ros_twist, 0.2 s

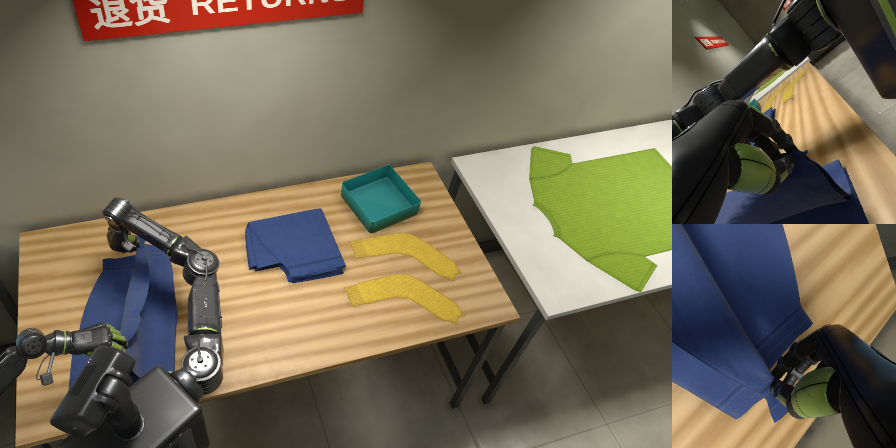R 593 -393 109, -3 -61 -80, 45 71 -55, 0, tips 18 45 122, 22 60 126, 5 56 125, -12 52 122, -28 54 109. L 276 -119 167, -24 -41 -88, 45 76 -48, 0, tips 15 -47 121, 24 -57 126, 3 -55 125, -13 -51 122, -28 -53 109. Base. Camera -587 133 1673, 39 -51 -77, -74 -67 8

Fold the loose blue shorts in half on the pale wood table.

right_twist: {linear: {x: 0.007, y: 0.016, z: -0.014}, angular: {x: -0.09, y: 0.04, z: 0.00}}
right_gripper: {position: 0.000}
right_thumb: {thumb_x: 0.000, thumb_y: 0.000, thumb_z: 0.000}
right_index: {index_x: 0.000, index_y: 0.000, index_z: 0.000}
right_middle: {middle_x: 0.000, middle_y: 0.000, middle_z: 0.000}
right_ring: {ring_x: 0.000, ring_y: 0.000, ring_z: 0.000}
right_little: {little_x: 0.000, little_y: 0.000, little_z: 0.000}
left_twist: {linear: {x: 0.015, y: 0.029, z: -0.026}, angular: {x: -0.07, y: 0.05, z: 0.00}}
left_gripper: {position: 0.000}
left_thumb: {thumb_x: 0.000, thumb_y: 0.000, thumb_z: 0.000}
left_index: {index_x: 0.000, index_y: 0.000, index_z: 0.000}
left_middle: {middle_x: 0.000, middle_y: 0.000, middle_z: 0.000}
left_ring: {ring_x: 0.000, ring_y: 0.000, ring_z: 0.000}
left_little: {little_x: 0.000, little_y: 0.000, little_z: 0.000}
cmd_vel: {linear: {x: 0.000, y: 0.000}, angular: {z: 0.00}}
